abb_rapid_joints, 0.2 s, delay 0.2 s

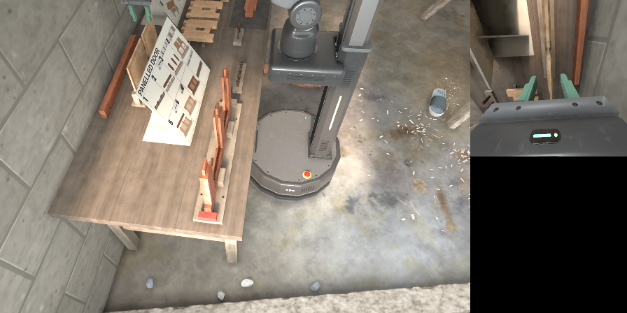R joints -7 50 59 -2 69 97, 690 6 1029, 2 -2 -100, 100 1 2, 48. Torso joints 527. Base. Camera 173 1164 1849, 8 -55 -83, -99 -11 -2
MoveAbsJ [-7.0,50.2,59.5,-1.5,69.4,97.2], vmax, fine, tool0;
g_MoveTo 47.8;
Set_torso [527.1];
Set_base [0.0,0.0,0.0];

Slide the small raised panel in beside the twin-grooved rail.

MoveAbsJ [-4.7,51.8,58.5,0.1,69.2,96.8], vmax, fine, tool0;
Set_base [0.1,0.2,0.0];
